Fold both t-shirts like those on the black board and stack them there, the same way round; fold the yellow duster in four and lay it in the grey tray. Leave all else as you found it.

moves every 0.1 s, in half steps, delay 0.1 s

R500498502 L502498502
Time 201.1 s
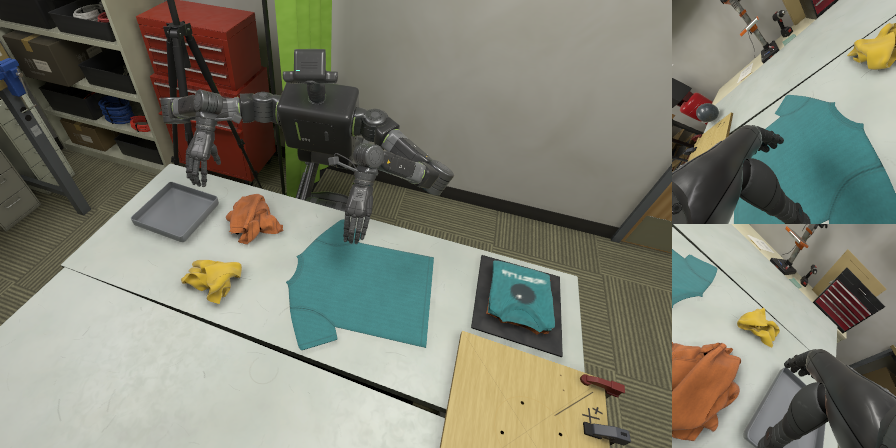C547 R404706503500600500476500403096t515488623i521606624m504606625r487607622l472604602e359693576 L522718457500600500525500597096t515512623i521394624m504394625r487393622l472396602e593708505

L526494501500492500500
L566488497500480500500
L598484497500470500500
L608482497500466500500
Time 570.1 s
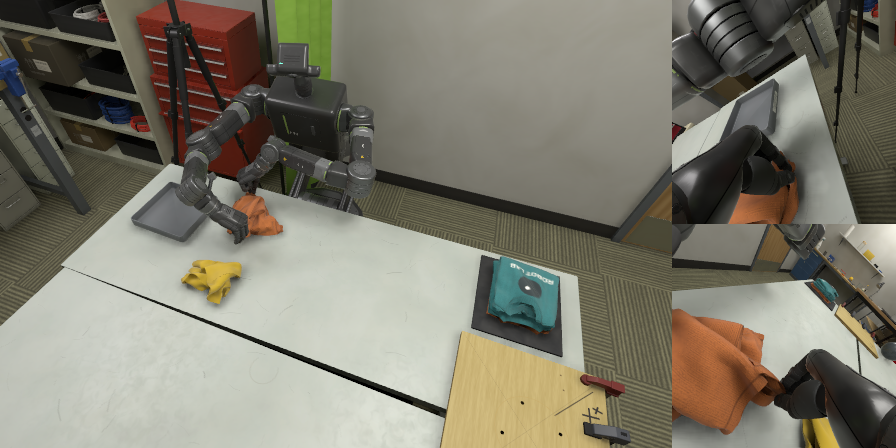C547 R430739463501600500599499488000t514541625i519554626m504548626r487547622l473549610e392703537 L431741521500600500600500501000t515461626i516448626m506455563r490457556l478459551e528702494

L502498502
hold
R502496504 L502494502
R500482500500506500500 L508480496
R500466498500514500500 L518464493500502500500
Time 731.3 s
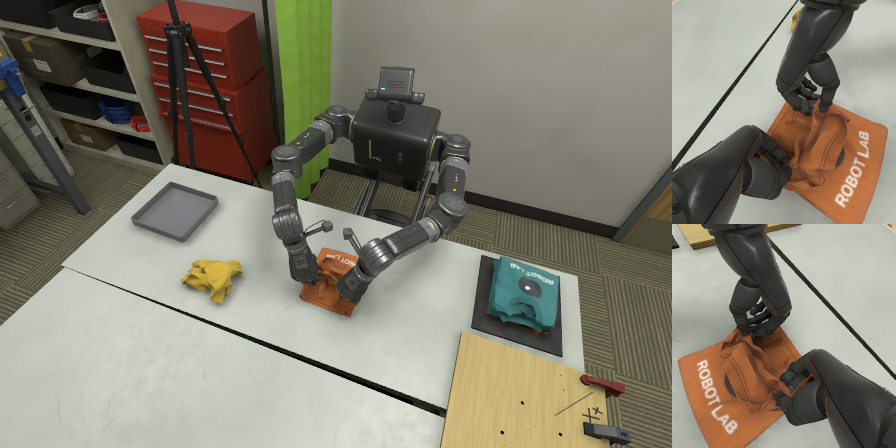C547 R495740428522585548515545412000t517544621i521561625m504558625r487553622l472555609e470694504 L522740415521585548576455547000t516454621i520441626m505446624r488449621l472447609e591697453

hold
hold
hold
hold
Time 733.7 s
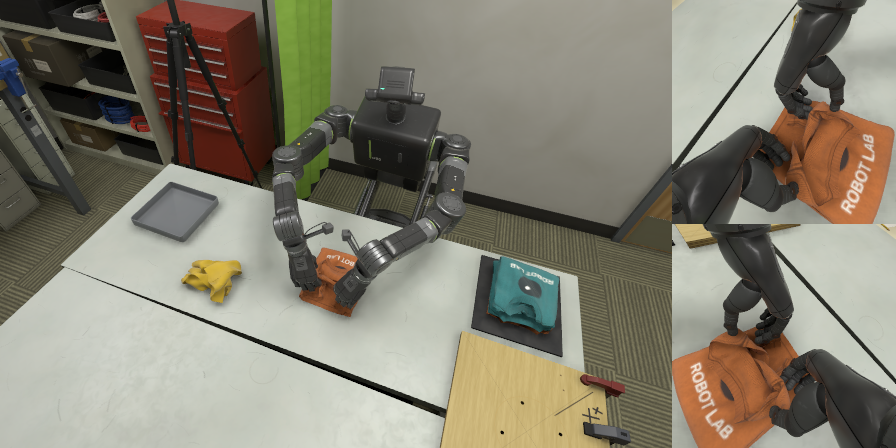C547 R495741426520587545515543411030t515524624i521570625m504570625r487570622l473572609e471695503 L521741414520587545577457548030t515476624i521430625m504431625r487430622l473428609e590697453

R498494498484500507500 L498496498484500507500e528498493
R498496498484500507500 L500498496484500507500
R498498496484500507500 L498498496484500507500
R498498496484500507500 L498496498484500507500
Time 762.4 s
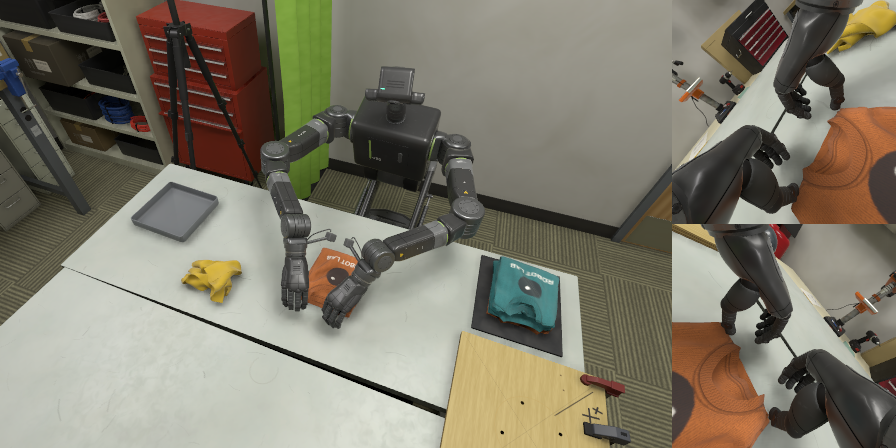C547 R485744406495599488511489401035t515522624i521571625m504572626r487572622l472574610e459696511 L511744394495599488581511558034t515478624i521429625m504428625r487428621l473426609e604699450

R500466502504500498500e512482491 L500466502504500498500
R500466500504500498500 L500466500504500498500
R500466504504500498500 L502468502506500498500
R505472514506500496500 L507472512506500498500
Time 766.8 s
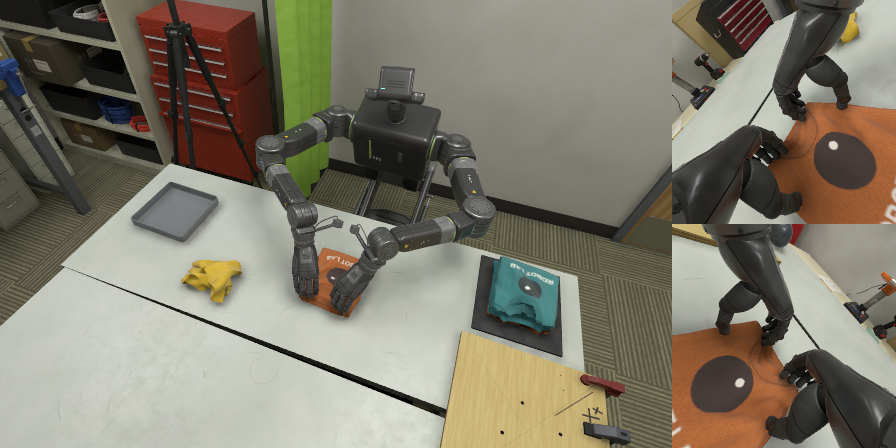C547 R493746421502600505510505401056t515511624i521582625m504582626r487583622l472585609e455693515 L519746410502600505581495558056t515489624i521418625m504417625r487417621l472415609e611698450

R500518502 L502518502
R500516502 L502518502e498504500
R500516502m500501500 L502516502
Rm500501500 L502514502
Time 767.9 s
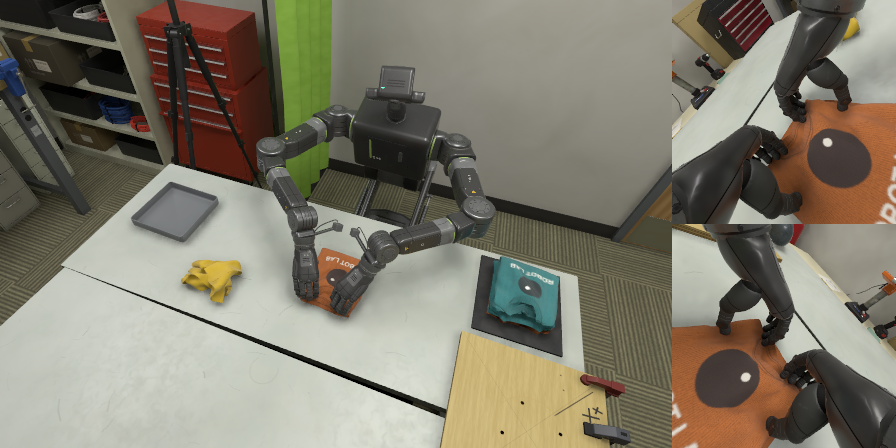C547 R493749421502600504510504401056t515511624i521582625m504581624r487583622l472585609e455696514 L518749410501600504581497558055t515489624i521419626m504418625r487417621l472415609e611699450

R502508504
Rt500505500i500495500m500496501r500495500l500494500 Lt500495500i500505500m500505500r500505500l500505500
Rt500505500i500495500m500496500r500495500l500494500 L504512504t500495500i500505500m500505500r500505500l500505500
Ri500495500m500496500r500495500l500494500 Li500505500r500505500l500505500
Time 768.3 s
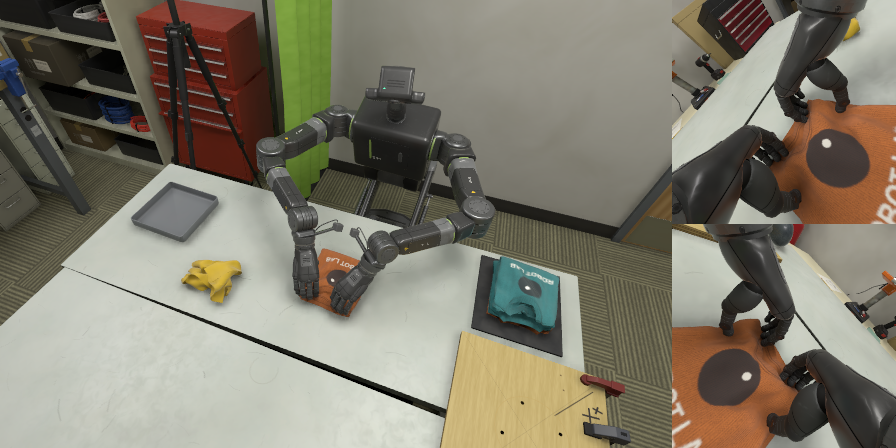C547 R493749421502600504510503401048t515514624i521578625m504577625r487578622l472578609e455696514 L518749410501600504581497558048t515485624i521422626m504423625r487423621l472421609e611699450

Rt500505500i500495500m500496501r500495500l500494500 Lt500496500i500505500m500504501r500505500l500505500
Rt500505500i500495500m500496501r500495500l500494500 Lt500495500i500505500m500504501r500505500l500505500
Rt500505500i500495500m500496501r500495500l500495500 Li500505500m500504501r500505500l500505500
Rt500505500i500495500m500496500r500495500l500495500 Lt500495500i500506500m500505500r500504500l500505500
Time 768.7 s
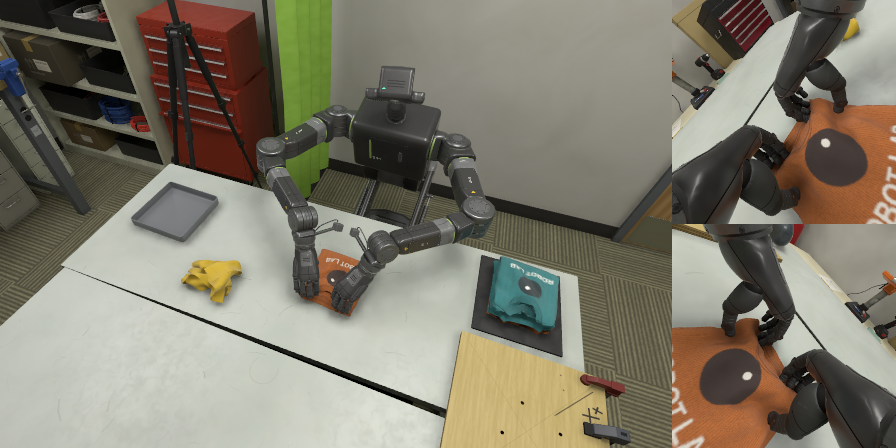C547 R493749421502600504510504401040t515517625i521572625m504572625r487571622l472570609e455696514 L518749410501600504581497558040t515482625i521427626m504427625r488429621l472428609e611699450

Rt500506500i500495500m500496501r500495500l500495500 Lt500495500i500506500m500505500r500504500l500505500
Rt500506500i500495500m500496501r500495500l500495500 Lt500494500i500506500m500505500r500504500l500505500
Rt500507500i500494500m500496501r500494500l500495500 Lt500494500i500506500m500505500r500504500l500505500
Rt500507500i500494500m500495500r500494500l500495500 Lt500493499i500507499m500505500r500505500l500505500
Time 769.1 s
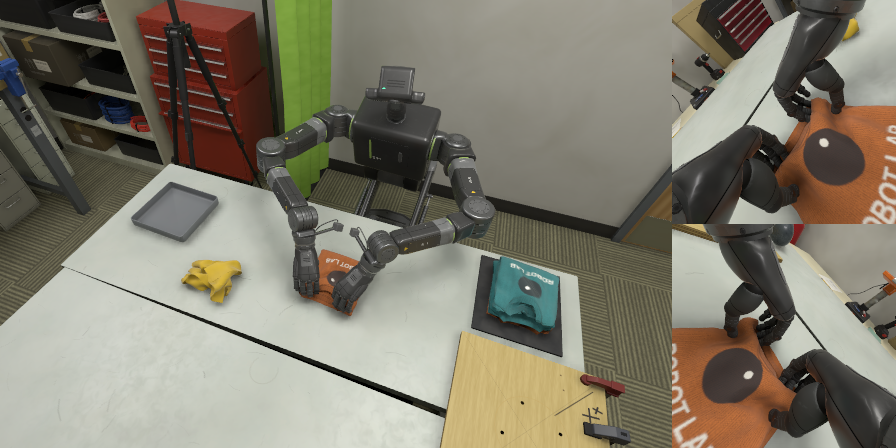C547 R493749421502600504510504401032t515521625i521567626m504568625r487565622l472563609e455696514 L518749410501600504581497558031t515478625i521432626m504433625r488434621l472434609e611699450

R498510504t500508500i500494500m500495500r500494500l500495500 Lt500493499i500507499m500505500r500505500l500505500
Rt500508500i500493500m500495500r500494500l501495500 Lt500493499i499507499m500505500r500505500l501505500
Rt500509499i500493499m500495500r500494500l501495500 Lt500494500m500505500r500505500l501505500
Rt500504499i500492499m500495500r500494500l500495500 Lt500494500i500505500m500505500r500505500l500505500
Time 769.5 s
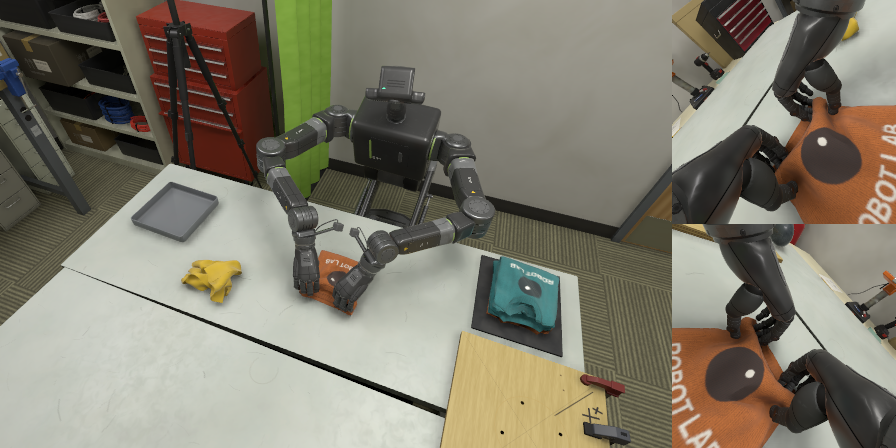C547 R493749421502600504511504401022t515525626i521561626m504563625r487558622l472557609e455696514 L518749410501600505581496558022t515474624i521437625m504437625r487440621l472441609e611699450

Ri500492499m500495500r500494499l500496500 Lt500496500i500505500m500505500r500505500l500505500
Rm500495500r500494499l500495500 Lt500498499i500506500m500505500r500505500l500505500
Ri499492499m500494500r500494499l500495500 Li500507499m500506499r500505500l500505500
Ri499492499m500494500 Li500504499m500506499r500505500l500505500
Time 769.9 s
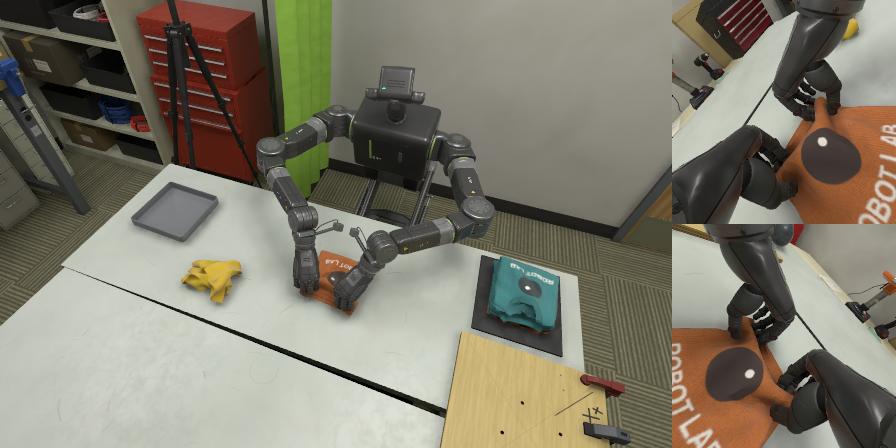C547 R493749421503600504511504401017t515526625i522556626m504559626r487551622l472551609e455696514 L518749410501600505581496558019t515474625i521440626m504441626r487446622l472447609e611699450

Ri499491498m500494499 Li500502499m500506500r500506500
Rt501516497i499491497m500496498l500501500 Lm500505500r500505500
Rt502528492i498486494m500494497l500501500 Lt501492499i499504499m500501499r500500499l500497500
Rt504538485i498481491m500491495 Lt502479495i499511497m500504497
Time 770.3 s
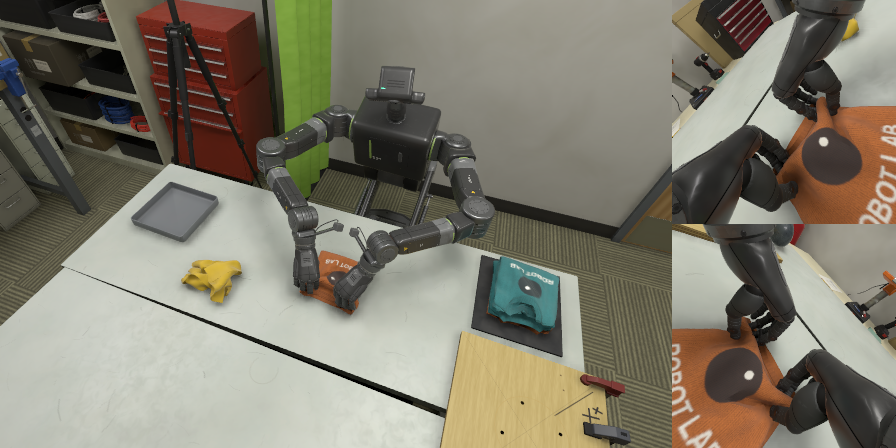C547 R493749421503600504511504401012t515526625i521552626m504555625r487548622l472549609e455696514 L518749410501600505581496558016t515475625i522442626m504445626r487452622l472451609e611699450

Rl500499500 Lt503469490i499516494m500507496
Rt504534486i499480491 Lt503468487i499518493m500509496
Rm501491496 L506510502t503471488i498517493r500502500l500501500
R496510506 Li497517493m501509497r500503500l500502500
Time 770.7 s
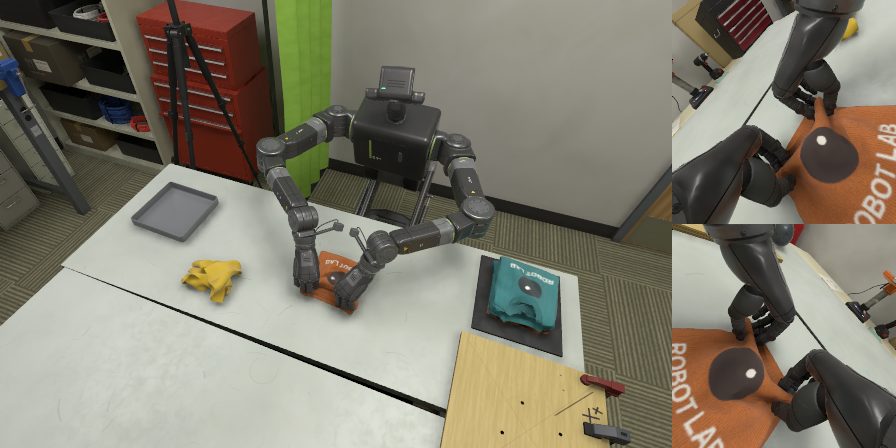C547 R493749421503600504510504401008t515531624i521552626m503555625r487549622l472549609e455696514 L518749410501600505581496558006t516466623i523445625m504446625r487448622l472448609e611699450

R498510506t504534486i498479491m501490496 Lt503471488i497518493
R498510506 L506512502i498519492m501510496r501504500l501502500
R498510506 Lt503470487i497519492m500511495
Rt504535485i498479490m501489495 L506512504
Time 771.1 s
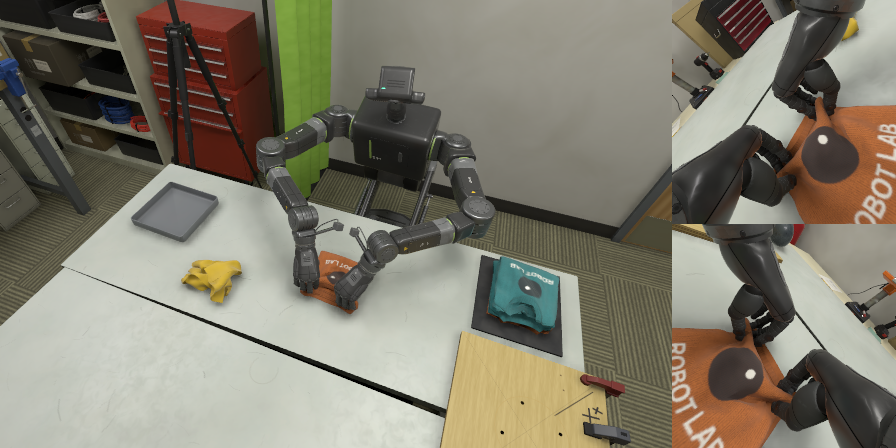C547 R493749422503600504510504401007t515531625i521552626m504554626r487549622l472549609e454696515 L518749410501600505581496558005t517466624i526446626m504447625r487450623l472450609e611699450

R498510508 Ll500501500
L508512504t503469487i496519492m502510496
Lr500502499
R498510506 Li498520492
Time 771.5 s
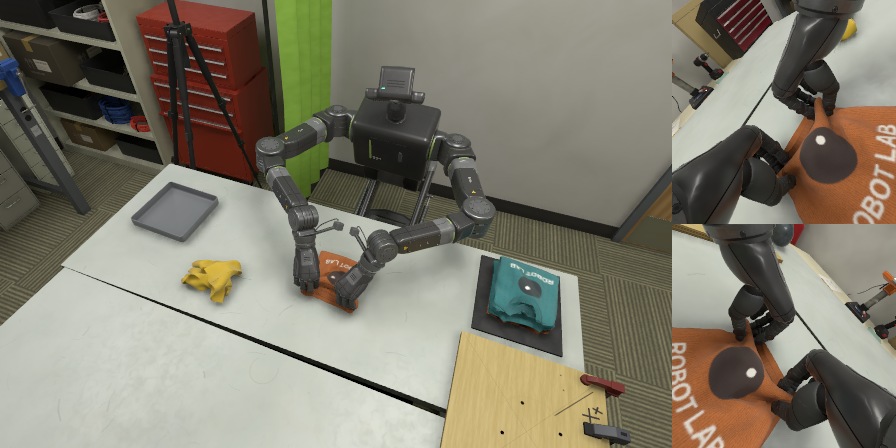C547 R493749422503600504511504401007t515531625i521552626m504554626r487549622l472549609e454696515 L518749411501600505581496558004t515466624i519445626m504448625r487451623l472451609e611699450

Lt503468486m500511495
R498510508 L506512502i502520492
L506512504i501521491m501511495
R498510508 L508512504t503467486
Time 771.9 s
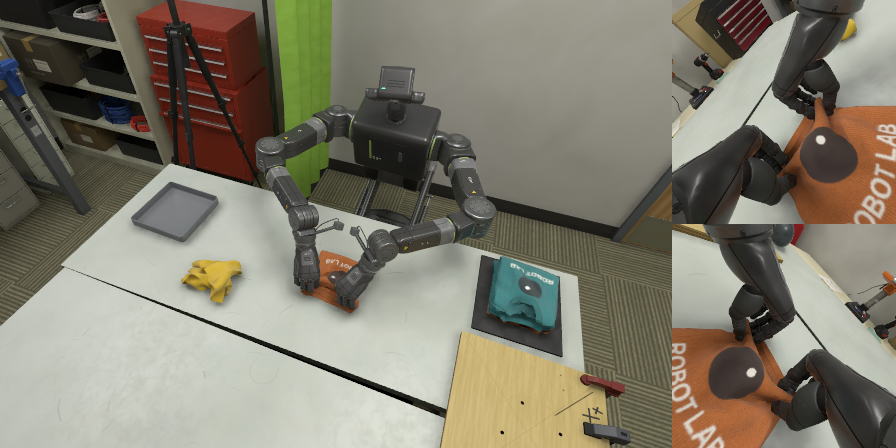C547 R494749422503600504511504401007t515531625i521552626m504554626r487549622l472549609e454696515 L518749411501600505581496558004t517467624i522447626m502449625r487452622l472451609e612699450

hold
L506512504
R498510506
Li497521491m500511495
hold
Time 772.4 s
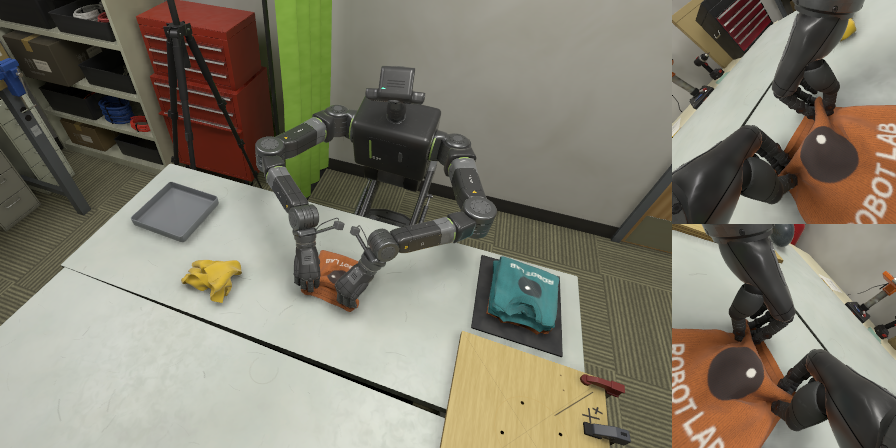C547 R494749423503600504511504401007t515531625i521552626m504554626r487549622l472549609e454696515 L519749411501600504581496558004t518466625i522447626m505449626r487452622l472451609e612699450

Lt501466485
hold
Lm501512494
hold
Lt502465484i497521490
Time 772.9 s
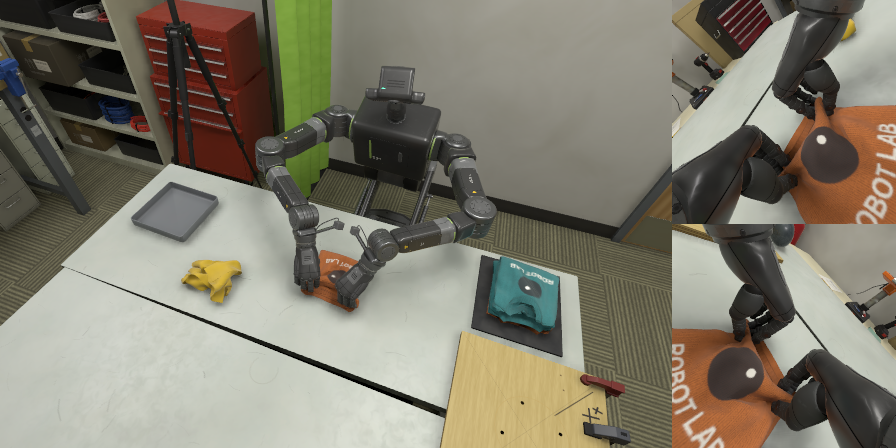C547 R494749423503600504510504401007t515531625i521552626m504554626r487549622l472549609e454696515 L519749412501600505581496558003t518467625i522447626m502450626r487453622l472451609e612699450

hold
Lt502464484
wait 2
R498500506e500492500 L506502502
R500488508 L508490504
R500478508 L508480504
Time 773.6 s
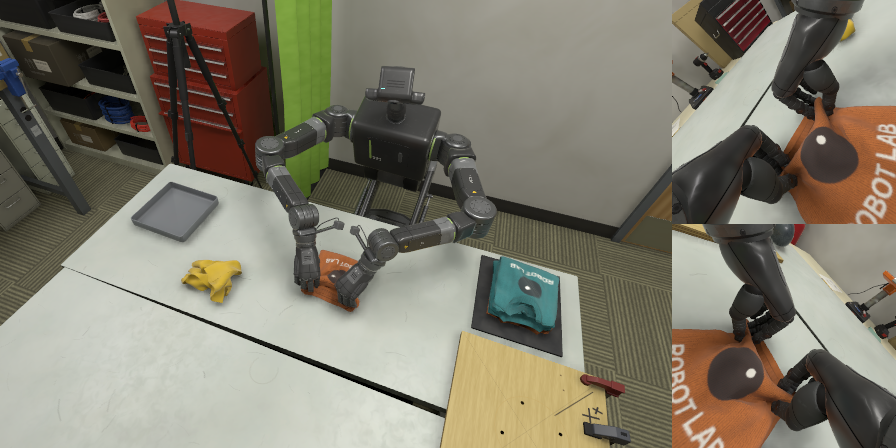C547 R494748423503600504510504401007t515531625i521552626m504554626r487549622l472549609e454695515 L519748412502600505581496558003t517467625i521447626m502450626r487453622l472451609e612699450

R500470508502500500500 L506472504
R500466508 L506468504
R502466506 L504466504
R500470506 L504468504502500498500i498522490
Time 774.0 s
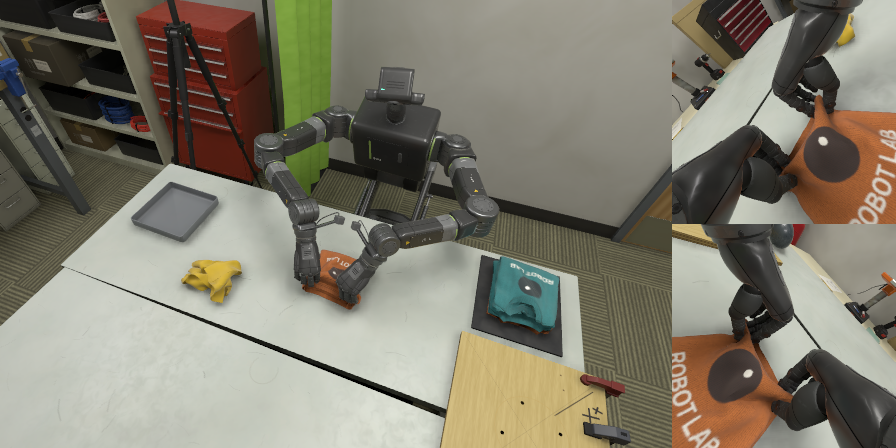C547 R494743424503600505511505401007t515532624i521552626m504554626r487549622l472549609e453692516 L520743412502600505581495558003t517467625i521447626m502451626r487453622l472451609e613697450

R500472504 L502470506
R500470506502500500500 L504470506
R502470506 L504470504
R502480504 L504480502
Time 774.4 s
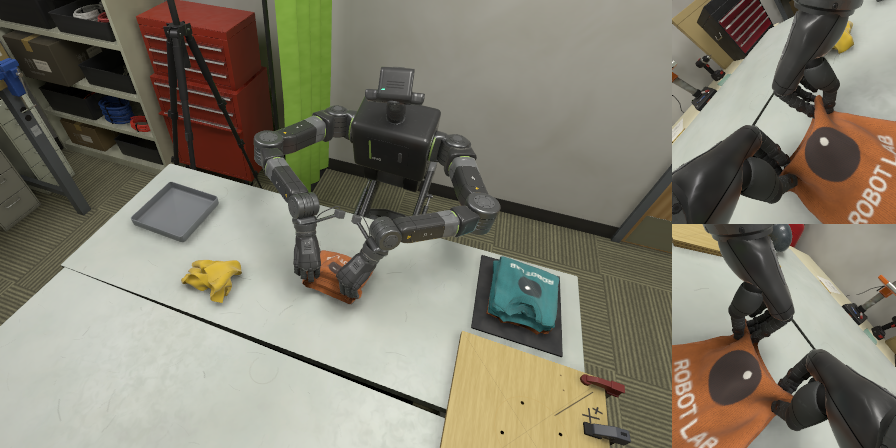C547 R494737425503600506510506401007t515532624i521552626m504554626r487549622l472549609e453690516 L520737413503600506581494558003t517467625i521447626m502451626r487453622l472451609e613694450

hold
hold
hold
hold
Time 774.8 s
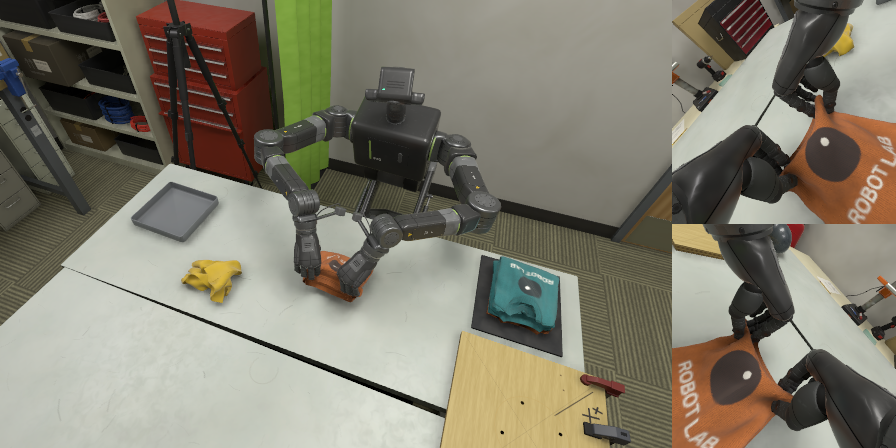C547 R494736425503600506511506401007t515532624i521552626m504554626r487549622l472549609e454689516 L520736413503600506581494558003t517467625i521447626m502451626r487453622l472451609e613693450

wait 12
R500498502
hold
hold
hold
hold
hold
hold
hold
hold
R504484510 L506482510
R509468518 L511468519e512482503
R515456525 L517456525e516478503
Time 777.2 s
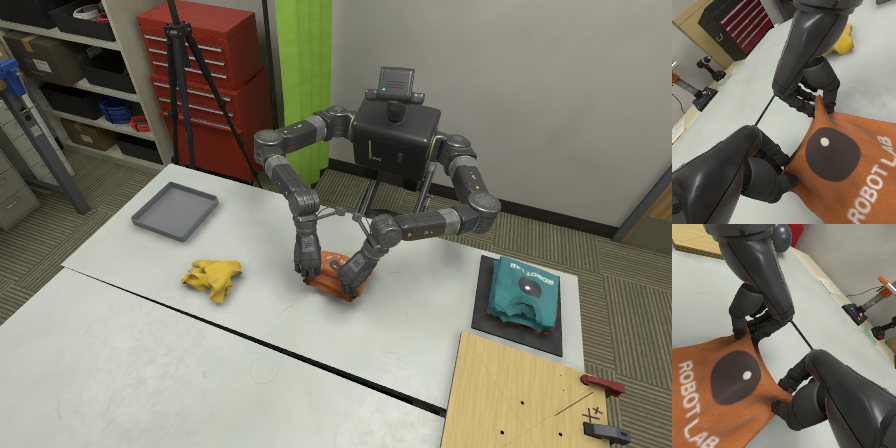C547 R495735425503600506511506401007t515532624i521552626m504554626r487549622l472549609e453688516 L520735414503600506581494558003t517467625i521447626m502451626r487453622l472451609e613693450

R515456527498500500500 L517456525e518478505
R515458527 L517456525e516480505
R513456523 L515456523498500500500
R515456525 L515458525
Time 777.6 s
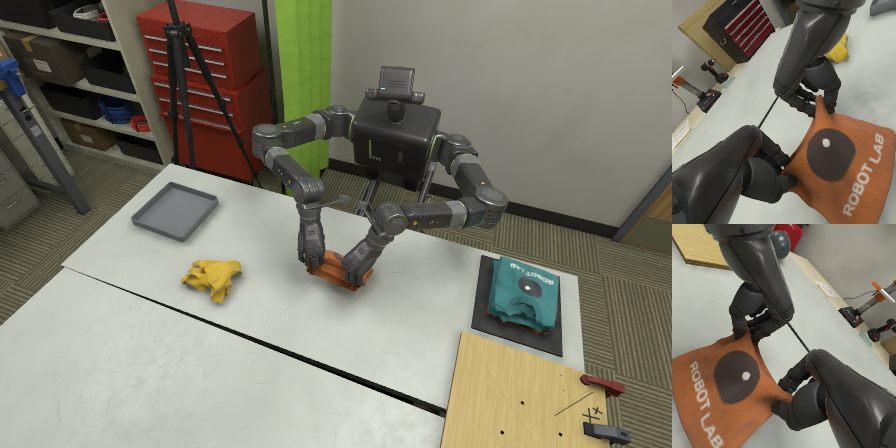C547 R497727430503600505510505401007t515532624i521552626m504554626r487549622l472549609e452684519 L523727418503600506581494558003t517467625i521447626m502451626r487453622l472451609e617688451

R515458525 L517458523
R515458525 L517458523500500500500
R515458523498500502500e502472508 L517456525
R521456521 L523456521
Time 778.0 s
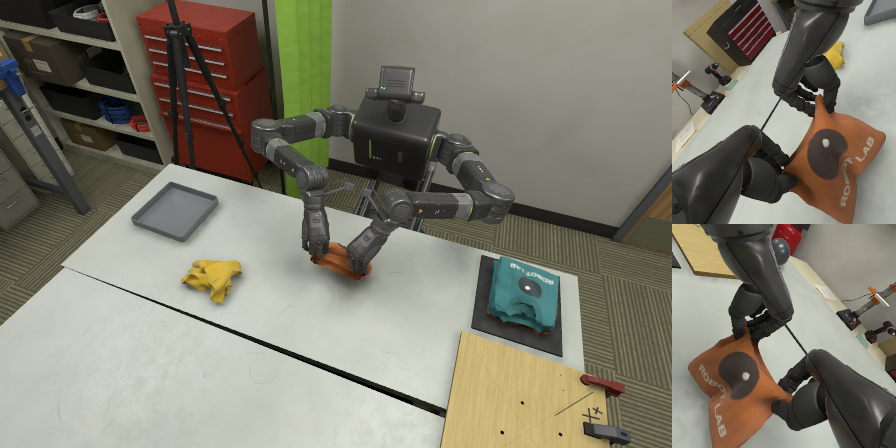C547 R500719434503600505510505401007t515532624i521552626m504554626r487549622l472549609e452680521 L526719422502600505581495558003t517467625i521447626m502451626r487453622l472451609e621684451

R529456519 L531456520
R535456518 L535456518498500500500
R537456518 L537456516e528480509
R535458518 L537456516e531480512
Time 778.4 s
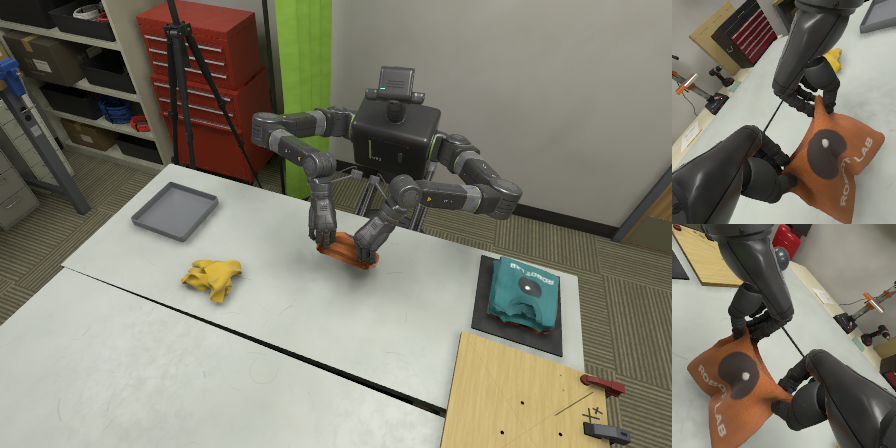C547 R505711437502600504510504401007t515532624i521552626m504554626r487549622l472549609e453674521 L531711426502600504581496558003t517467625i521447626m502451626r487453622l472451609e625681453

R535456518 L537456516500500500500
R535458518498500500500 L535456518
R535458518 L535458518500500500500
R535458518 L535458516
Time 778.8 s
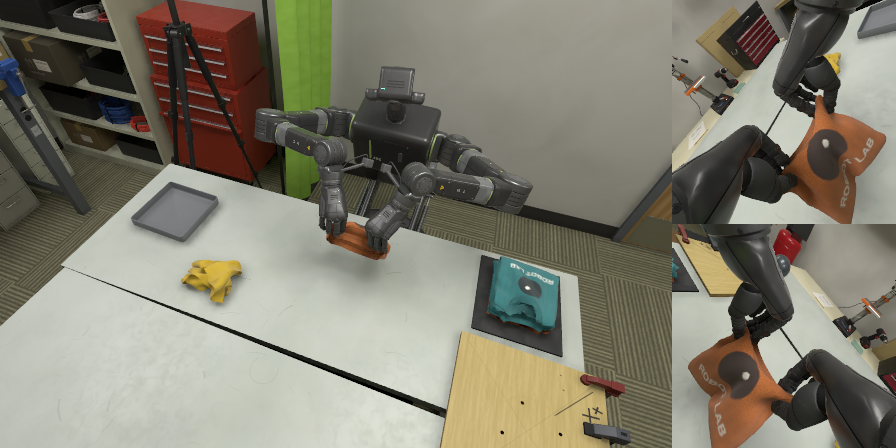C547 R513703440502600504510503401007t515532624i521552626m504554626r487549622l472549609e456669520 L538703429502600504581496558003t517467625i521447626m502450626r487453622l472451609e631677455

R535456516 L537458516
R535466514 L537468514
R537478512 L537476512
R537486512e522484491 L538486510500500500500
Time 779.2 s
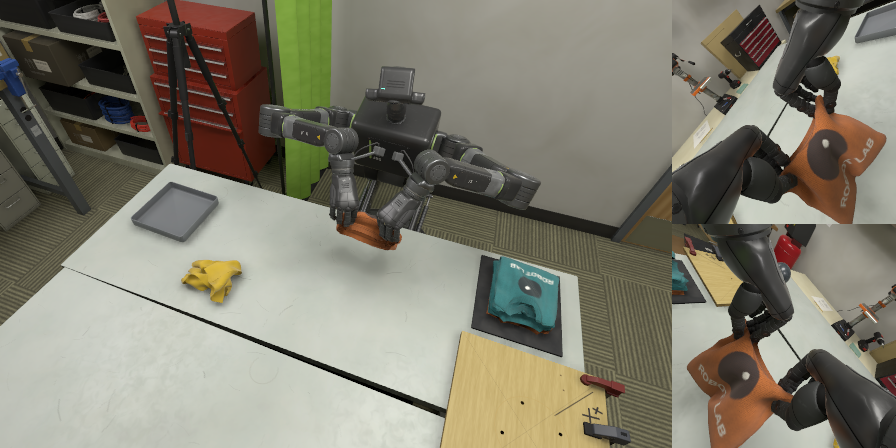C547 R520696443502600503510503401007t515532624i521552626m504554626r487549622l472549609e460665519 L546696431501600503581497558003t517467625i521447626m502450626r487453622l472451609e637675457

R538486510e524482491 L540484510
R537484512 L539484512
R537484512 L539484512
R537486512 L540486510
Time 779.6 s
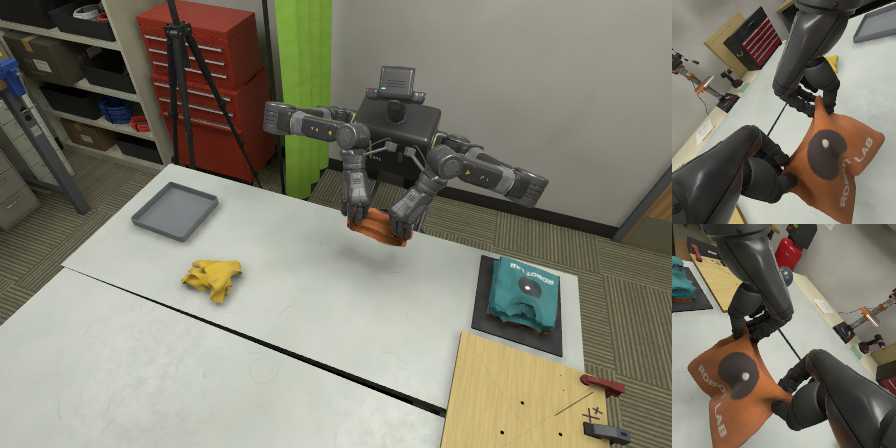C547 R527693444502600503510503401007t515532624i521552626m504554626r487549622l472549609e465661518 L553693433501600503581497558003t517467625i521447626m502450626r487453622l472451609e643676459

R536486510 L538486508
R524490507 L524490507
hold
hold
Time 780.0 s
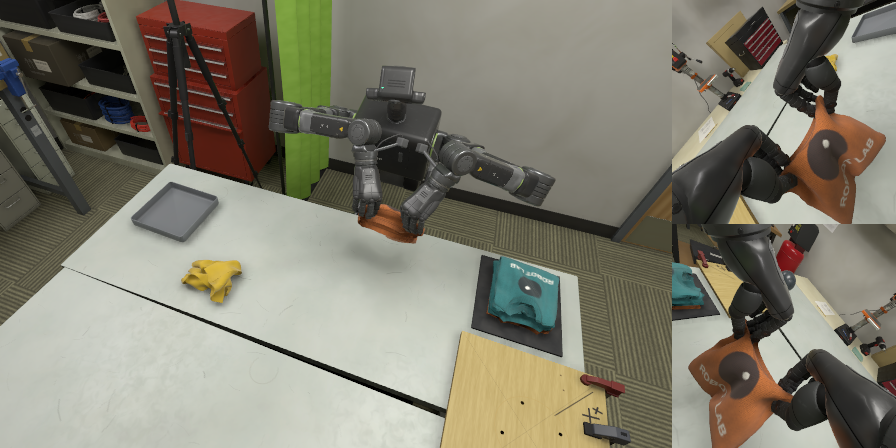C547 R535691446502600503510503401007t515532624i521552626m504554626r487549622l472549609e469659516 L560691434501600503581497559003t517467625i521447626m502450626r487453622l472451609e648677461

hold
hold
L500496502
hold
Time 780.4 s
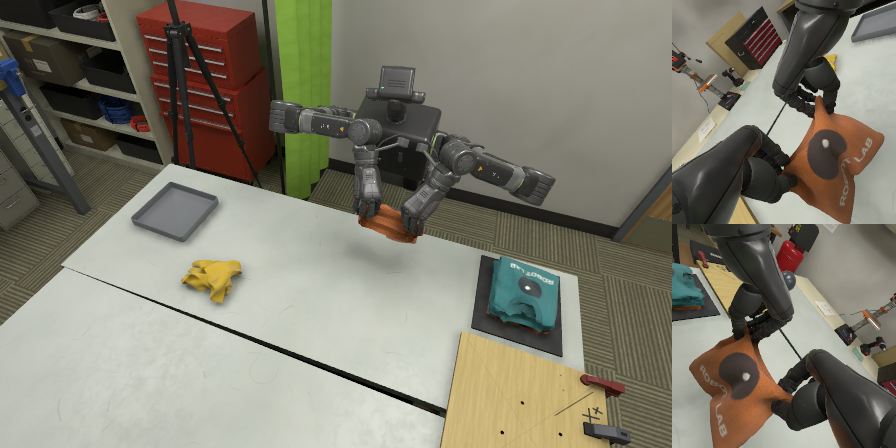C547 R534691446502600503510503401007t515532624i521552626m504554626r487549622l472549609e469659516 L560691434501600504581497558003t517467625i521447626m502450626r487453622l472451609e648677461

hold
hold
hold
hold
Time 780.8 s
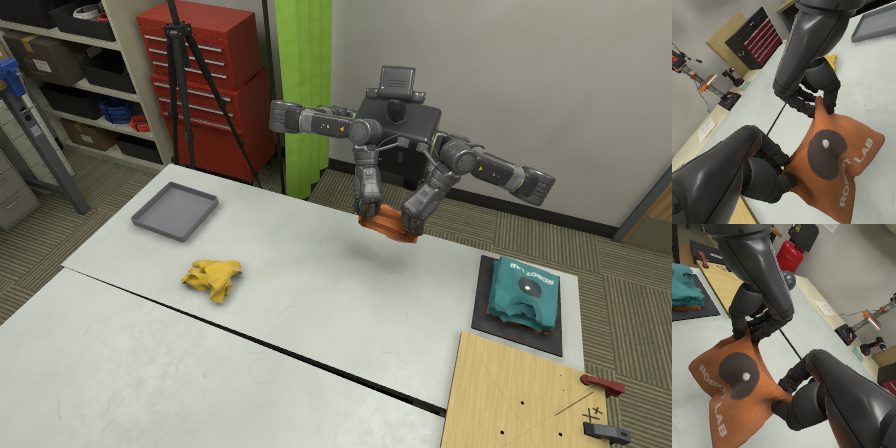C547 R535691446502600503510503401007t515532624i521552626m504554626r487549622l472549609e469659516 L560691434501600504581497558003t517467625i521447626m502450626r487453622l472451609e648676461

hold
hold
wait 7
B500503500
B498510501
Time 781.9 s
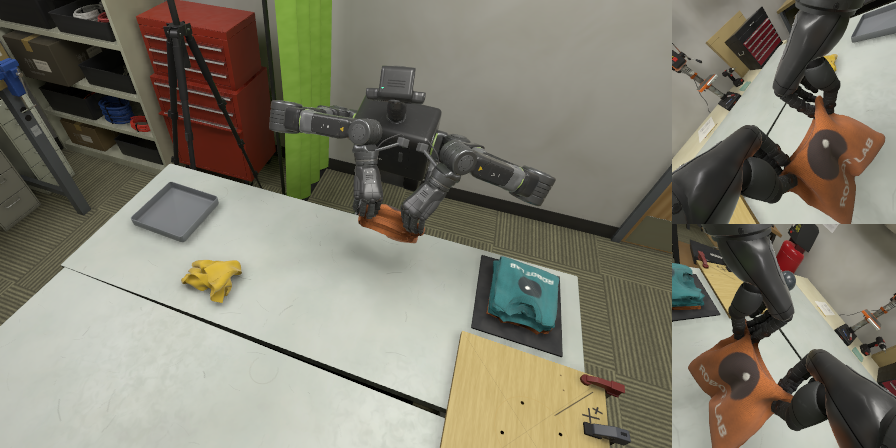C547 R535691446502600503510503401007t515532624i521552626m504554626r487549622l472549609e469659516 L560691434501600504581497558003t517467625i521447626m502450626r487453622l472451609e648676461

B497520502
R504496502500500502500 B495530503
B494539503
R506498500 B492547504
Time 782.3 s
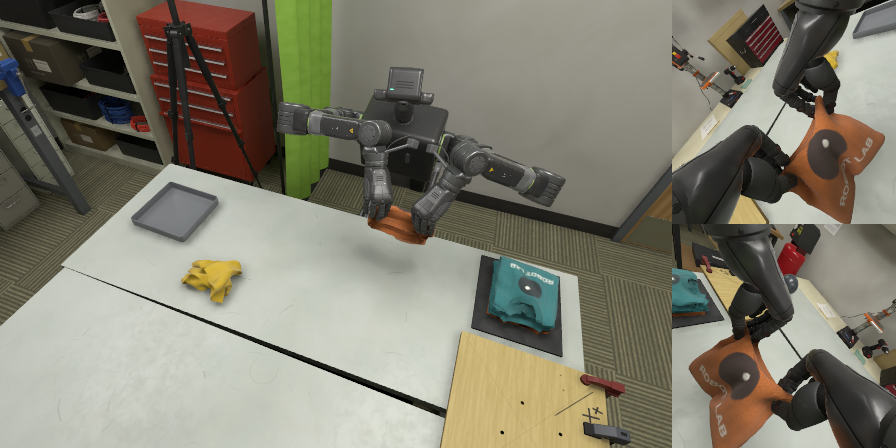C547 R543691443502600503511503401007t515532624i521552626m504554626r487549622l472549609e476659514 L569691432502600503581497559003t517467625i521447626m502450626r487453622l472451609e656676460

B491554505
B490559506
B490563506
B489567506
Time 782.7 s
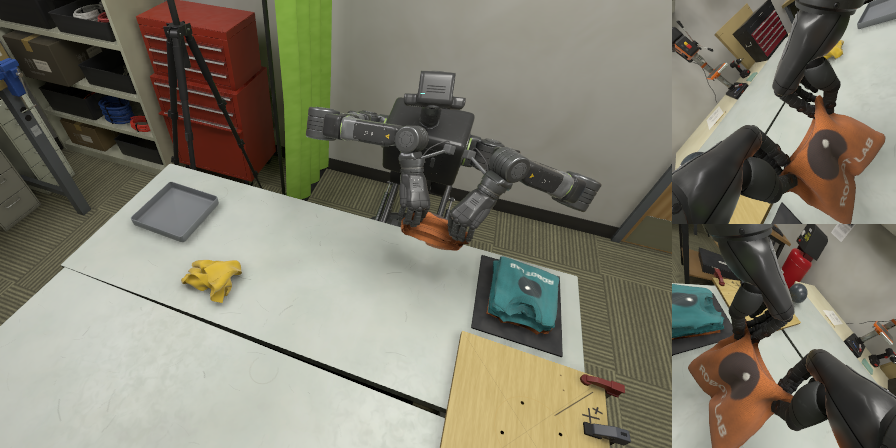C547 R568691438501600503512503401007t515532624i521552626m504554626r487549622l472549609e498659507 L594691427501600503580497560003t517467625i521447626m502450626r487453622l472451609e678676456

B489569506
B489569506
B489567506
B489565506
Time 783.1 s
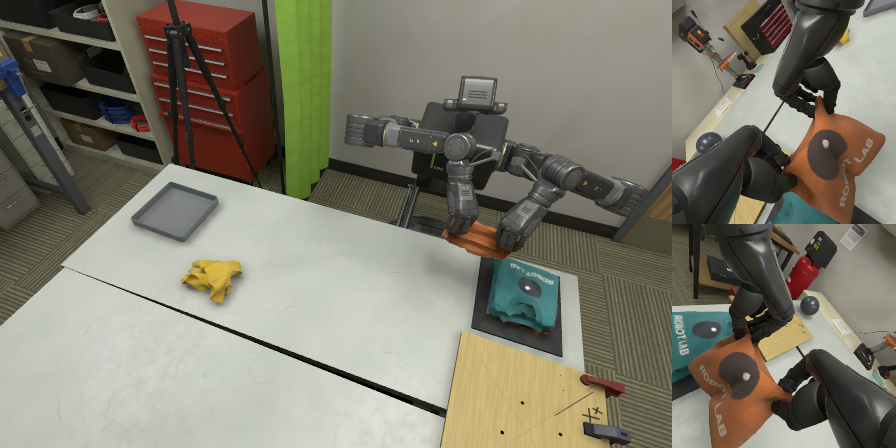C547 R598691431501600503514503401007t516532624i521552626m504554626r487549622l472549609e527659500 L624691420501600504579497561003t517467625i521447626m502450626r487453622l472451609e707676452

B490561505
B492554505
B492549504
B493541504
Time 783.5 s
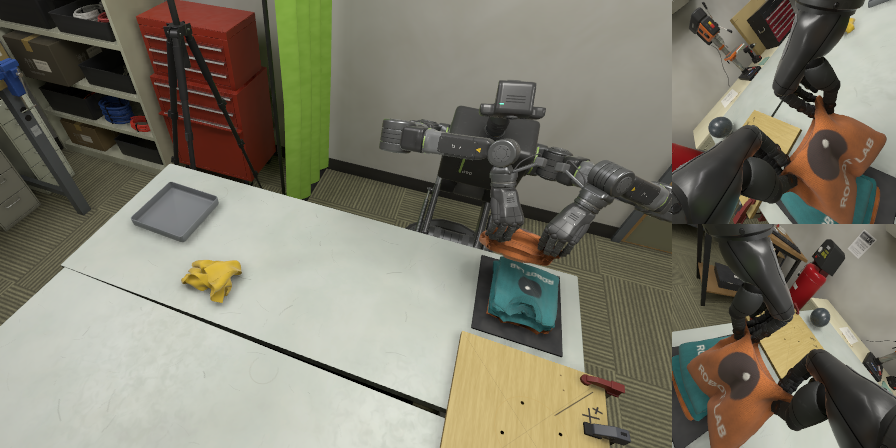C547 R624691426501600503515503401007t516532624i521552626m504554626r487549622l472549609e552659493 L650691416501600504578497563003t517467625i521447626m502450626r487453622l472451609e733676448

B495532503
B497523502
B498513501
hold
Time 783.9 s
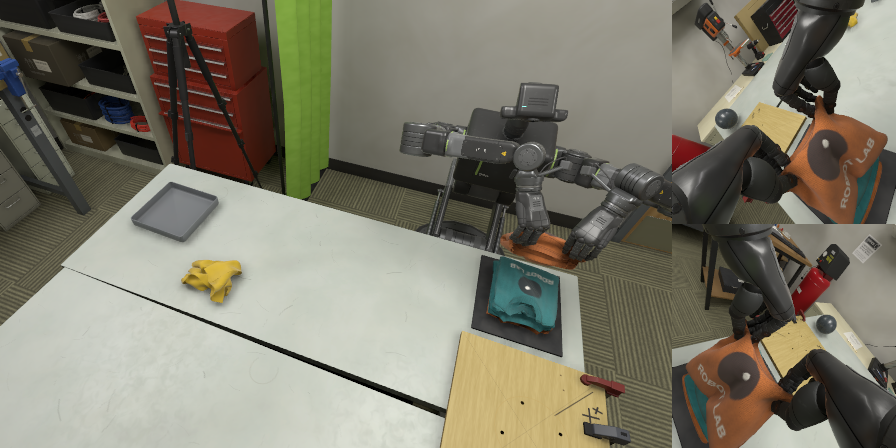C547 R637691423501600503516503401007t516532624i521552626m504554626r487549622l472549609e566659490 L663691413501600504578497563003t517467625i521447626m502450626r487453622l472451609e748676446

hold
hold
hold
hold
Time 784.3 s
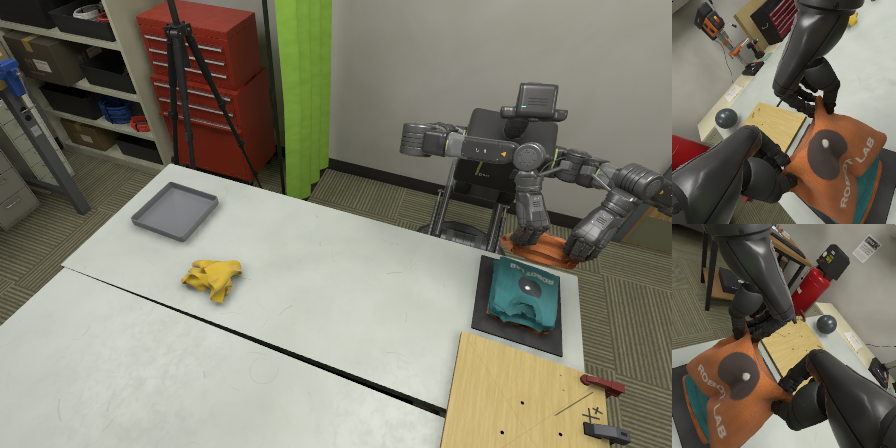C547 R637691423501600503516503401007t516532624i521552626m504554626r487549622l472549609e568659490 L663691413501600504578497563003t517467625i521447626m502450626r487453622l472451609e750676446

L500498502
hold
R498502500 L502502498
R502506496 L510506494
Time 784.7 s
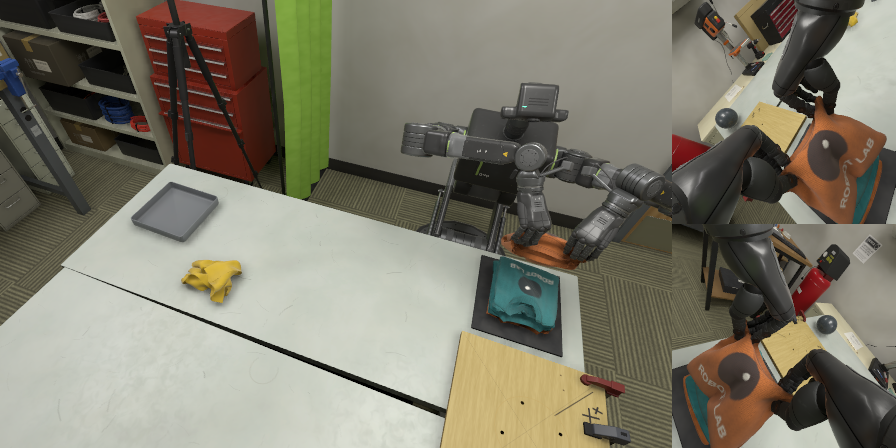C547 R637691423501600503516503401007t516532624i521552626m504554626r487549622l472549609e568659489 L663691413501600504578497563003t517467625i521447626m502450626r487453622l472451609e750676446

R506512494500502500500 L515510489500502500500
R506510494 L515510489
R506512494 L515510489
R504510494 L515510489
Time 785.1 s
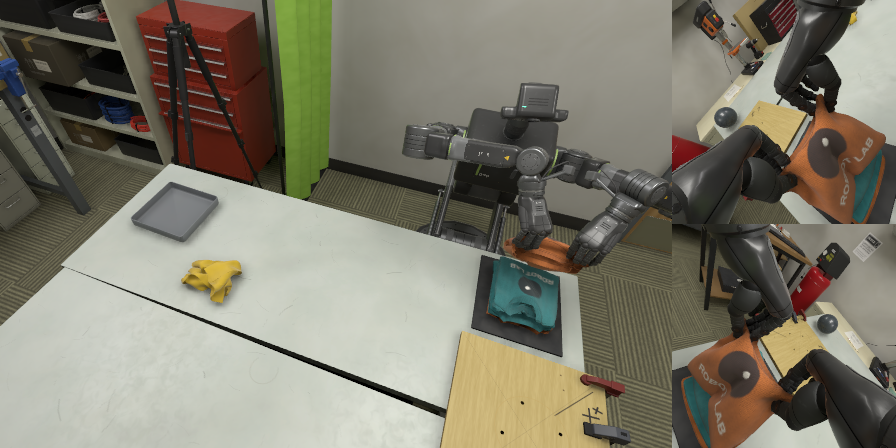C547 R639693421501600503515503401007t516532624i521553626m504554626r487549622l472549609e569660488 L666693411501600504578497562003t517466625i521447626m502450626r487453622l472451609e751678446

R502514498 L510512493
R498516500500502500500 L506514496
R496518504 L502516500
R496518504 L502518500
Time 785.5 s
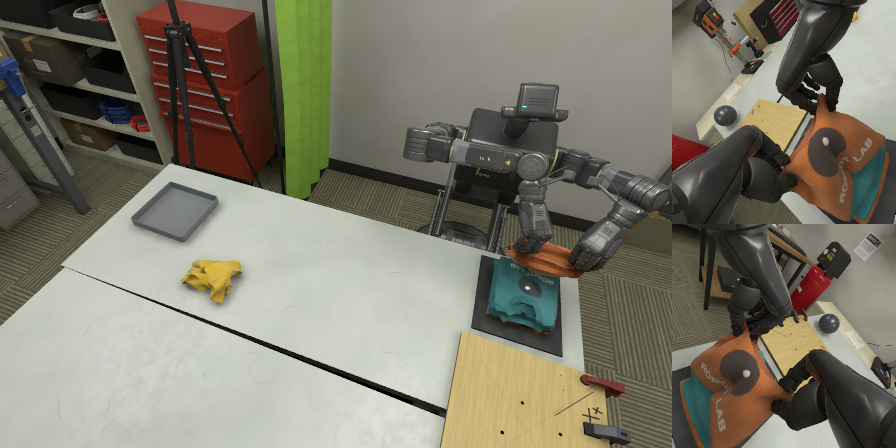C547 R640696420502600503515503401007t516532624i521553626m504554626r487549622l472549609e570661487 L667696409501600504578497562003t517466625i521447626m502450626r487453622l472451609e753680446

R496518504 L502518500
R496516502 L502518500
R496510502
L502504502
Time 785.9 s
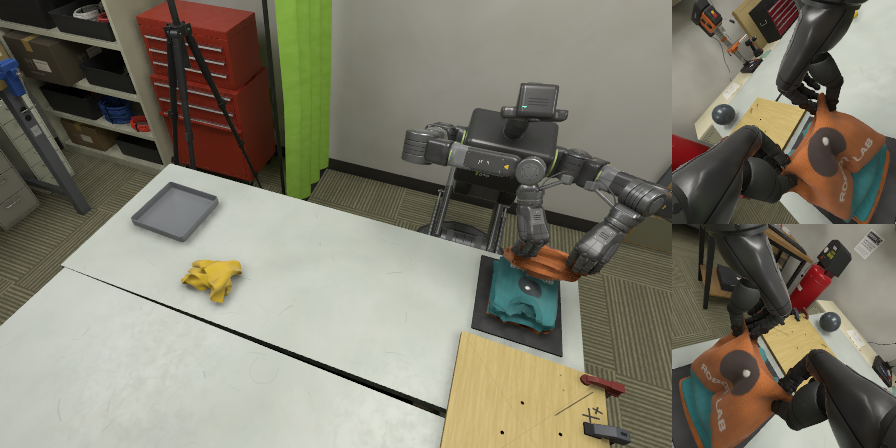C547 R640700420502600503515503401007t516532624i521553626m504554626r487549622l472549609e569663486 L667700409501600504578497562003t517466625i521447626m502450626r487453622l472451609e754682447

R496500504
hold
hold
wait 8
R492506498 L498506496
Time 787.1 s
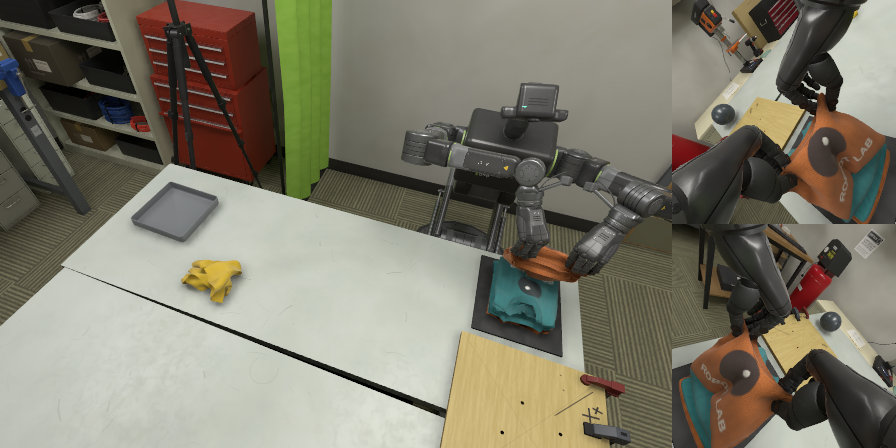C547 R640701420502600503515503401007t516532624i521553626m504554626r487549622l472549609e569664486 L667701409501600504578497562003t517466625i521447626m502450626r487453622l472451609e754682447

R490516492 L496516490
R489524487 L495524486
R489524487502500500500 L495526484500500498500
R491524490 L495524486
